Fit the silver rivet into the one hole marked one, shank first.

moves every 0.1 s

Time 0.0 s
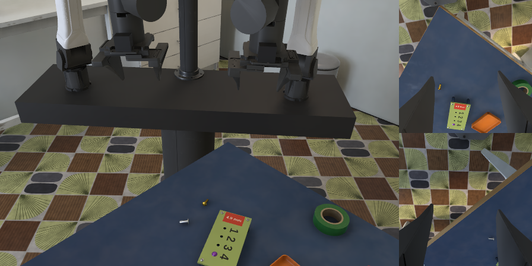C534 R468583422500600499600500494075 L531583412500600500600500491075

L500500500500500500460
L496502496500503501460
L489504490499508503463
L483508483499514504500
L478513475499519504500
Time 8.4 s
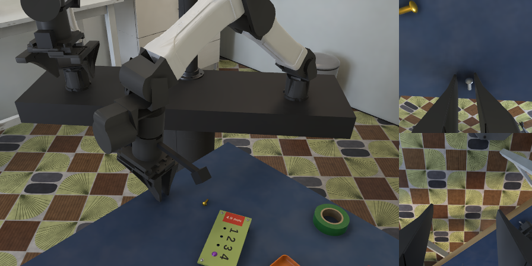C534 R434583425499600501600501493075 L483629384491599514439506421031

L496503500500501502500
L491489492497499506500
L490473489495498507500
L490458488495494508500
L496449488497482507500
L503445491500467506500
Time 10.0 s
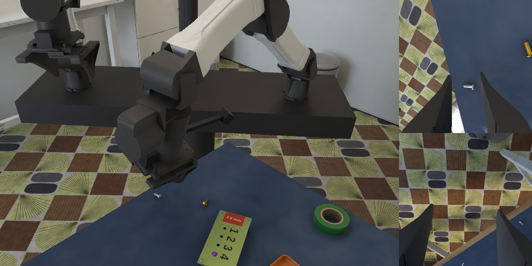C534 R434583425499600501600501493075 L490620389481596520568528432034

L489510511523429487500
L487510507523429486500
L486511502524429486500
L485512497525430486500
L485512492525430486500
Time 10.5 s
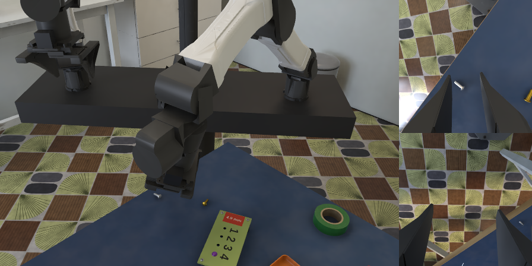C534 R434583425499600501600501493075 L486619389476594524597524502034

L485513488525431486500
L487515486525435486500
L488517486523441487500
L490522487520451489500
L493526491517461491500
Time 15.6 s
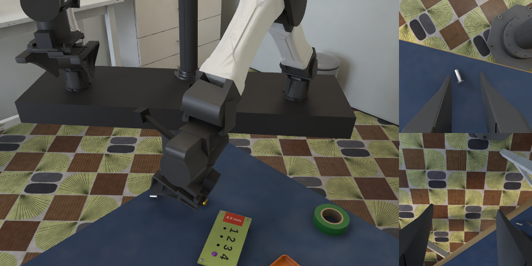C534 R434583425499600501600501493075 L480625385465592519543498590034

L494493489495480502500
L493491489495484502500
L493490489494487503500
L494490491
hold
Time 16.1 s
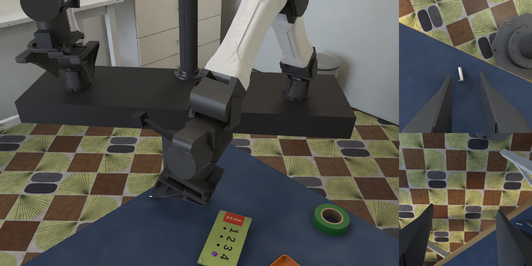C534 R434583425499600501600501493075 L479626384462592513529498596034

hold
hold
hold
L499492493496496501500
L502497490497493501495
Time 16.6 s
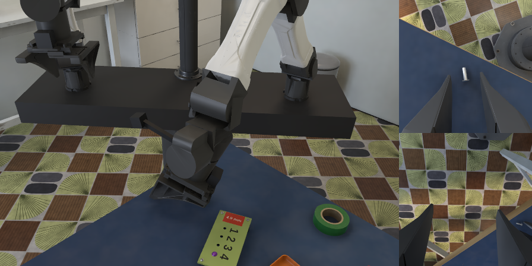C534 R434583425499600501600501493075 L479626383461592511526500596031

L506511492499492499500
L510523494502492498495
L509524496
L508522496502495498500
L507522497
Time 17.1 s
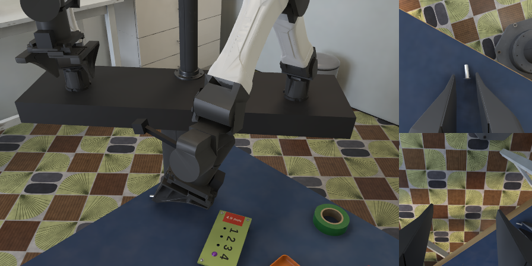C534 R434583425499600501600501493075 L480629381461592509521499598024

L506521500
hold
L505518501502498497497
hold
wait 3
L500515505501500498500
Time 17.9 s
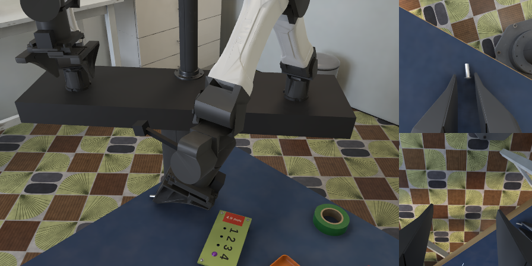C534 R434583425499600501600501493075 L480629381461591509521499598021

L497513509501502498497
L496513510
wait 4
L495499504498501500500
L493487500496501502500
L493484500495501502500
L493486500
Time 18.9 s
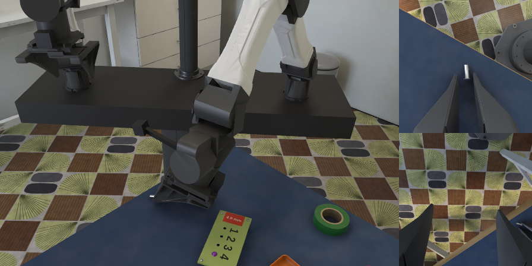C534 R434583425499600501600501493075 L479629382460591510522499598018

L496498503498501500500
L500511504501500498500
L503516504502500498500
L504517504
L504517504
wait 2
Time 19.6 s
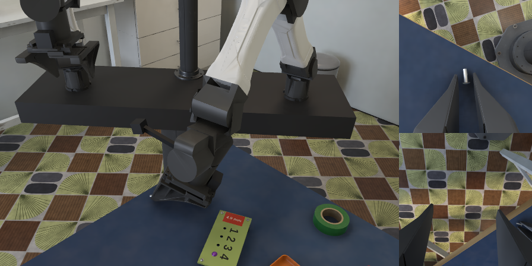C534 R434583425499600501600501493075 L479629383460591510522500597018

hold
L503515504502500497496
hold
L503515504502499497496
hold
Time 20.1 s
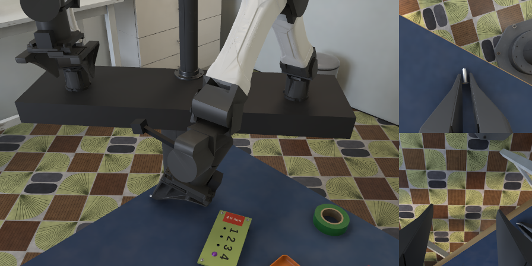C534 R434583425499600501600501493075 L479629383460591510523499597010

L503515503502499498497
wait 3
L501501500500499499500
L499488498498499500500
L497474495497499501500
L496460492495500501500
L500445488491502502500
L504434484486506503500
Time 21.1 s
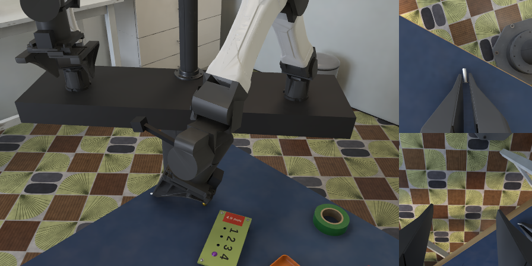C534 R434583425499600501600501493075 L479626383461591510523499597009

L508438484482511503500
L512452489480516502500
L515469492479518500500
L516481493478520498500
L516488494477521498500
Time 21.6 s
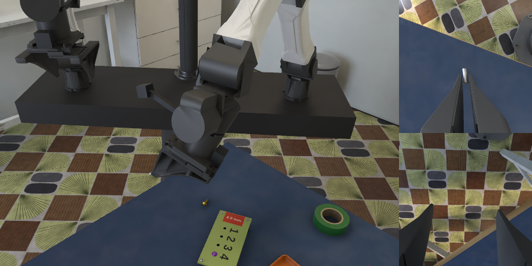C534 R434583425499600501600501493075 L481612379458591498535518592009

L515491493476522498500
L514491490474522498500
L514490487473521498500
L513489485472521498500
L514489484472521497500
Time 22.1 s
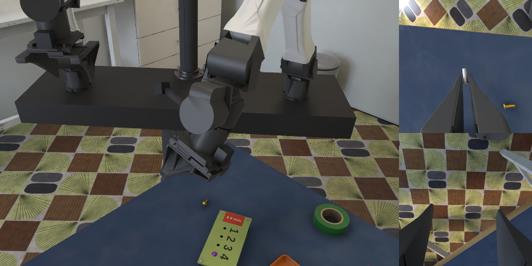C534 R434583425499600501600501493075 L485612379459591488555535576009

L514489483472521496500
L515489482472521496500
L515490482472521495500
L516489482472520494500
L517489482472520493500
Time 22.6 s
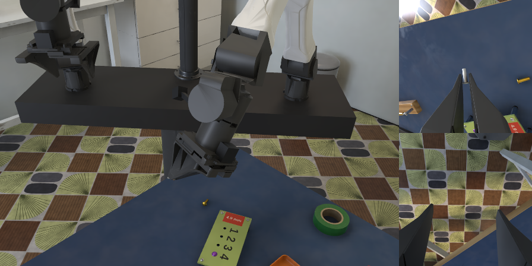C534 R434583425499600501600501493075 L489611375459588475571548551009

L517488481472519493500
L518488480472519492500
L519488479472519491500
L519488478472519490500
L520487478472518489500
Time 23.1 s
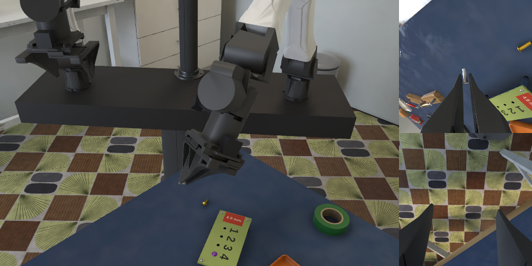C534 R434583425499600501600501493075 L495611371460584462583550523009

L520487478472518489500
L520487479472517488500
L521487478473517487500
L521488478473516487500
L522487477473516486500
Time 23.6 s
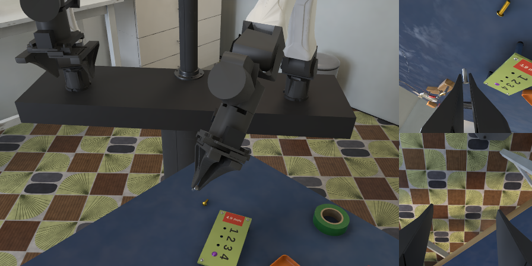C534 R434583425499600501600501493075 L500610366462578450591541495009

L523487477473515485500
L523486477473515485500
L523486476472514484500
L524487476472514484500
L524491476473513483500
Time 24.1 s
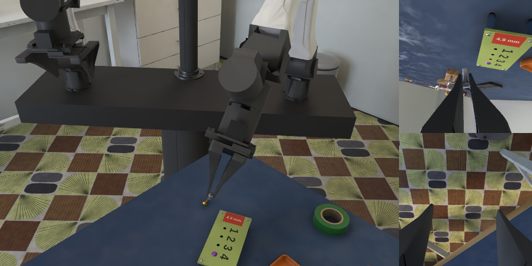C534 R434583425499600501600501493075 L507610362465570438593522472009

L523502479477512482500
L522513482481511482500
L518517485484509485500
L516521488488506487500
L513523491491504491500
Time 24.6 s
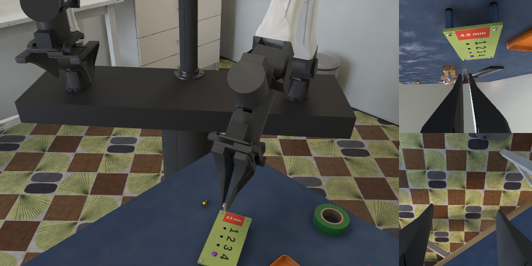C534 R434583425499600501600501493075 L513613357468563429591500458009

L510522494
hold
L506510496497500497500
L505506496
hold
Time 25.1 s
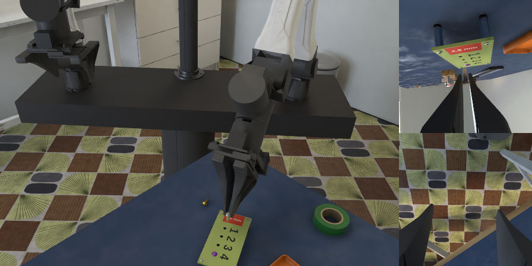C534 R434583425499600501600501493075 L514616356468561427590494456009

L505509499
L501512501500501500500
L497516502501502501500
L495519502501503502500
L496521503501503502500
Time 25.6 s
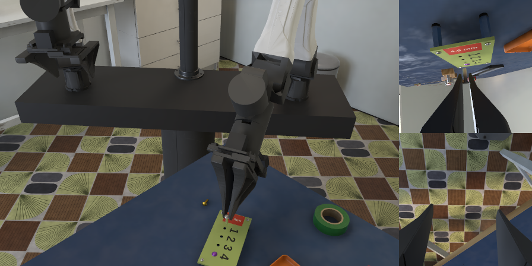C534 R434583425499600501600501493075 L513617355467560427589495456009

L497519503
L499516502
L500512501500501501500
L500509500
hold
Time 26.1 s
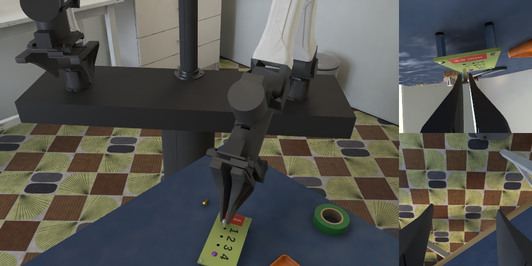C534 R434583425499600501600501493075 L512619355466559427589495455009

hold
L503512504501501498500
L504515506502502497500
L506519510504502496500
L508524514507502495500
L509526517508501495500
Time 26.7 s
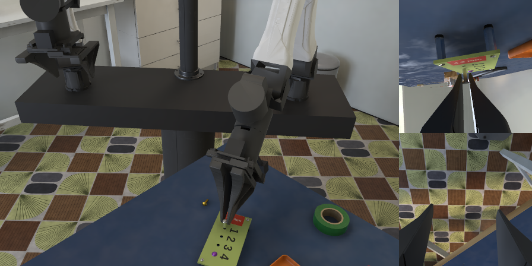C534 R434583425499600501600501493075 L513620356466559427589495454009

L509528518510501495500
L509528518
L509527517
L509528517
L509529517
L509530517
L508531517
hold
L509532517
L509533517
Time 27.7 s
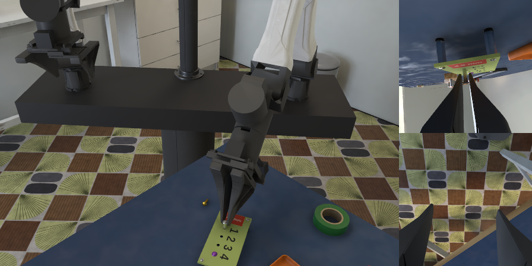C534 R434583425499600501600501493075 L513621356466560427589495454009

hold
L509534518
L510535519
L510536520
hold
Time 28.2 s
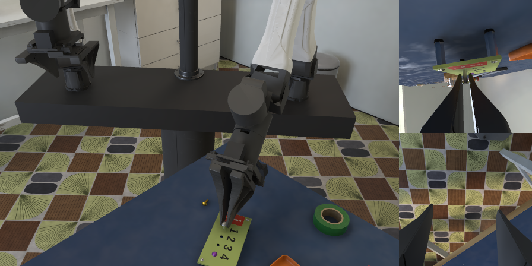C534 R434583425499600501600501493075 L512621355466559427589495454009

L510536521
L510537521
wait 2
L508529515507500498500
L506522510504499502500
L505521509502499503500
L505521509501499504500
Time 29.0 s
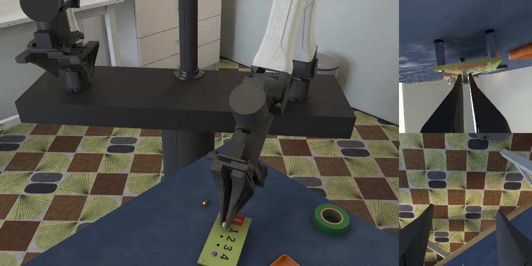C534 R434583425499600501600501493075 L512621355464556425589495454009

L505522510501499504500
L505522510501499503500
hold
hold
L506522511505500499500
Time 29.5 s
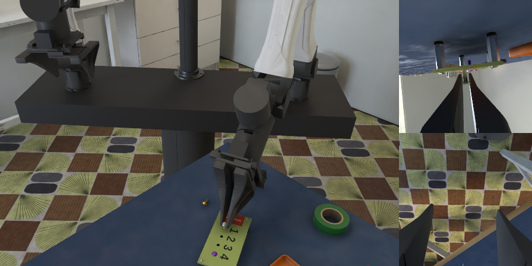C534 R434583425499600501600501493075 L512621355463550422589496455009

L506522512505500499500
L506522512504500499500
L506522513
hold
L507522513505500498500
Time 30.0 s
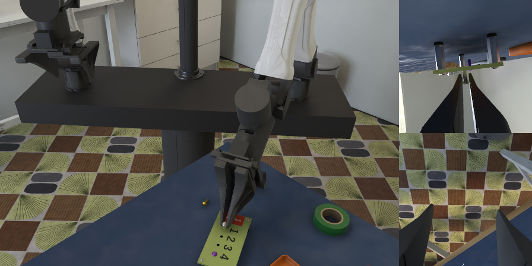C534 R434583425499600501600501493075 L512621355462548421589496455009

hold
L507523514
L507523513506500498500
hold
hold
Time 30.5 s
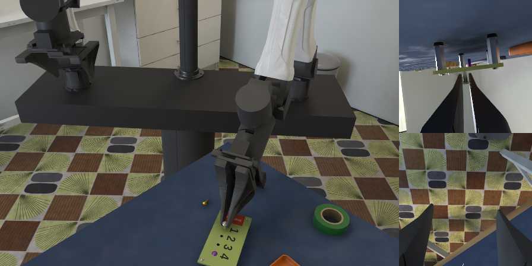C534 R434583425499600501600501493075 L512621355462547420589496455009

L507520514507500497504
L507518515
L508517516508500496500
L508514516508500496500
L509514517509500496500
L509514517509500496497
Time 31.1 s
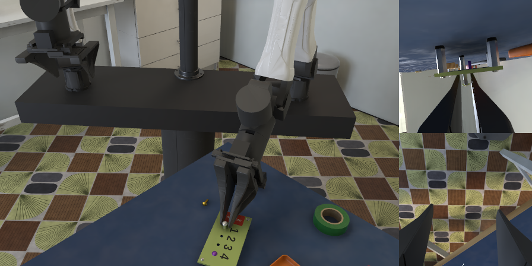C534 R434583425499600501600501493075 L513622356462548421589496455013

L509514518
L509514517509500496500
hold
hold
hold
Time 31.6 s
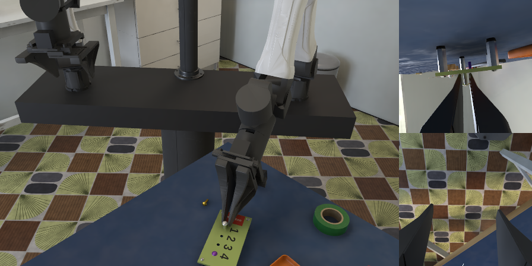C534 R434583425499600501600501493075 L513622357462549422589496455009

hold
L508514515508500496511
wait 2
L507514515
L504504508506500497500
L499486497504500498500
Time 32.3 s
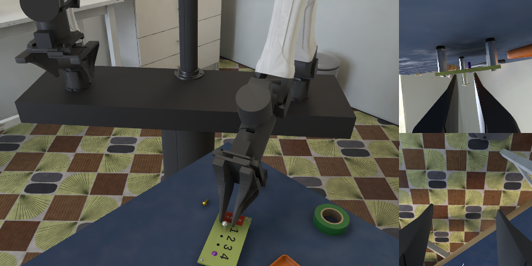C534 R434583425499600501600501493075 L513622357463550422589496455020

L497484492507500497500
L497493491512500494500
L497499493515500493500
L499504498516500492500
L502511505517500492500
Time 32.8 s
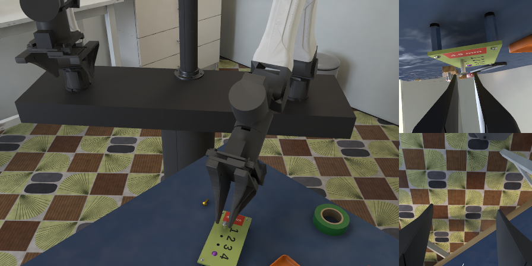C534 R434583425499600501600501493075 L511618352465557426589496455020

L505516509517500492500
hold
hold
hold
L503512505506500497500
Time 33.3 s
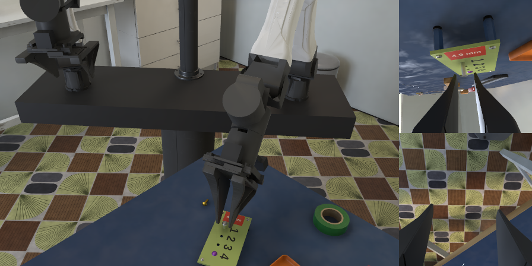C534 R434583425499600501600501493075 L512620354468567433589496454020

hold
hold
L500507500
L500507500
L500508500502500499495
hold
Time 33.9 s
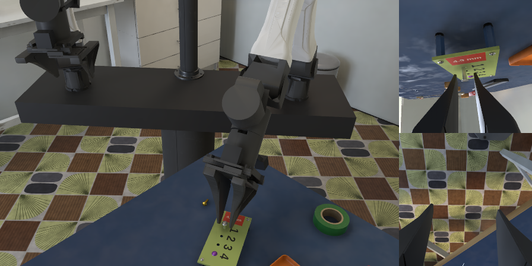C534 R434583425499600501600501493075 L512620355469569434589496454015

L500507499502500499495
L500507499
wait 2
L500506499
hold
L500506499502500499503
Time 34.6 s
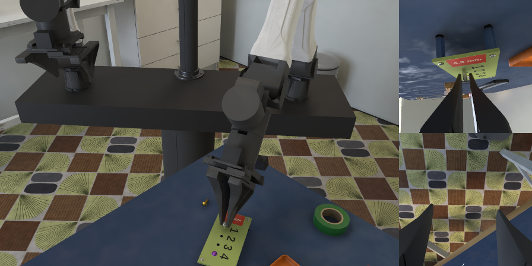C534 R434583425499600501600501493075 L512621355469569434589496454010

L500506499502500499503
L500506499502500499497
hold
hold
L500506499502500499497
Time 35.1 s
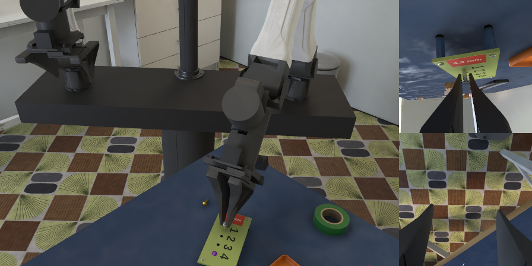C534 R434583425499600501600501493075 L512621355469569434589496454009

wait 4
L501498499497501500500
L502492500492502501500
L502491500489503502500
L502491500486503503500
L502492500487503503500
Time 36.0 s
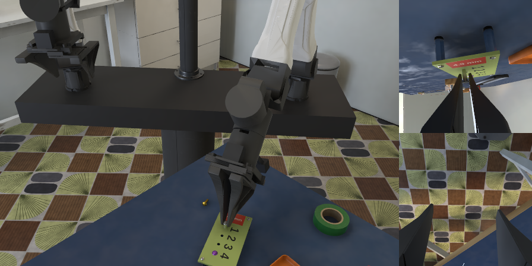C534 R434583425499600501600501493075 L513621356467564430588495453008

L502495499488502503500
L503504501
L504513504494501500500
L504516504495501500500
L504517504
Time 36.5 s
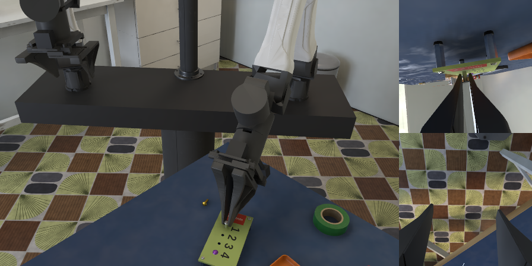C534 R434583425499600501600501493075 L513622356464556425588493453008

hold
L503517503
hold
hold
hold
hold
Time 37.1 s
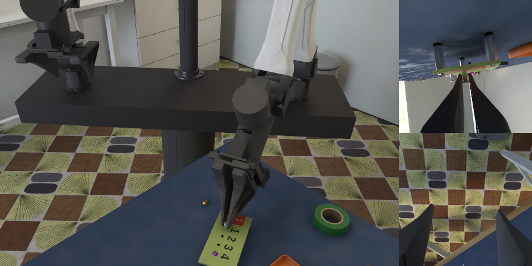C534 R434583425499600501600501493075 L513622355463554424588493453008

L504513505502500498512
L503509503501500498500
hold
L503505502
L501488498498501500500
L499471495497501501500
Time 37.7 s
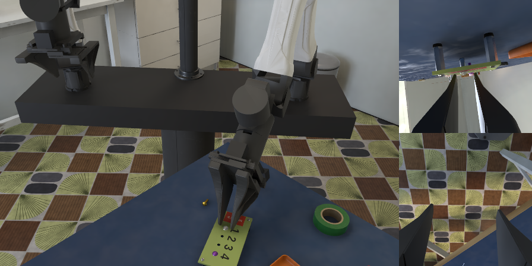C534 R434583425499600501600501493075 L513622355463553424588493453020

L503462503498501500500
L507455513499501499500
L510449520499501500500
L512453526500501499500
L514468529
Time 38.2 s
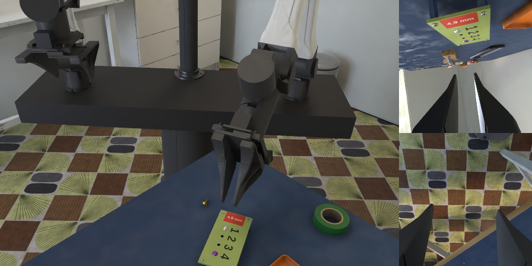C534 R434583425499600501600501493075 L514606357462549421588493453020

L513485528
L511498523
hold
hold
hold
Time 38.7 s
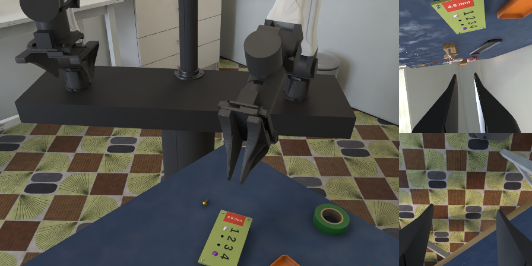C534 R434583425499600501600501493075 L516602362463551423588493453020

hold
hold
hold
hold
hold
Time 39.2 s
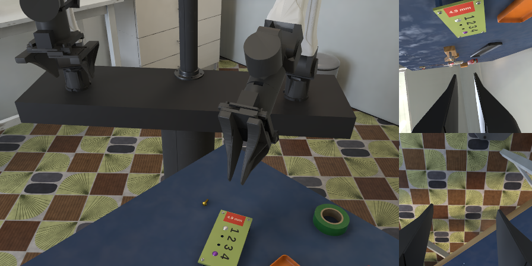C534 R434583425499600501600501493075 L516602363463553423588493452020

hold
hold
hold
hold
hold
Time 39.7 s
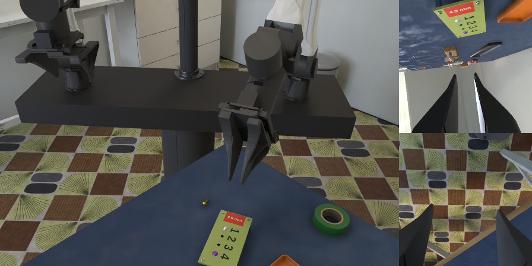C534 R434583425499600501600501493075 L516602363463553423588493452020

done
